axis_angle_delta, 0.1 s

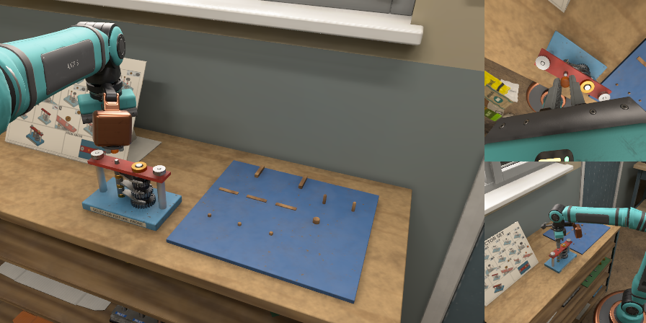R 574 15 159, 0 0 -100, 48 -88 0, 17. Base. Camera -205 -327 619, 85 6 -52, 9 -100 3

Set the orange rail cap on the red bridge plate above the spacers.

position: 0.1 -0.1 -0.8; gripper: 0.7
base: 0.0 0.0 0.0
